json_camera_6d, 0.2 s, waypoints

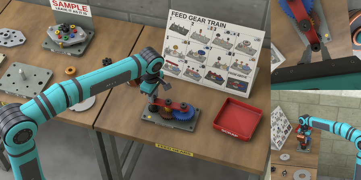R 75 30 1879, 8 64 77, -52 69 -51, 27. Camera 1565, -8 -64 -77
{"arm": {"position": [0.075, 0.030, 1.879], "rotation": [0.851, 0.355, -0.386, -0.518, 0.685, -0.512], "gripper": 0.027}}

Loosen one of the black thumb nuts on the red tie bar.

{"arm": {"position": [0.075, 0.029, 1.879], "rotation": [0.995, -0.094, -0.026, 0.055, 0.766, -0.640], "gripper": 0.022}}
